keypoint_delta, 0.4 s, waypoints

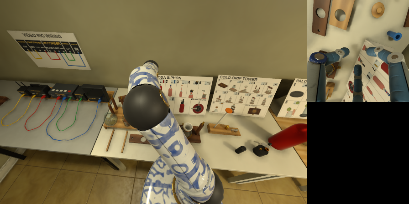R -20 560 469, -3 100 6, 25 -5 97, 42, tips 0 -29 146, 25 14 146, -25 15 146. Base. Camera 1601, 0 77 64, 100 0 0

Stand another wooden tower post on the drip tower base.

R361499555496501501489498512t500500500i501500500m500500500 B500500500
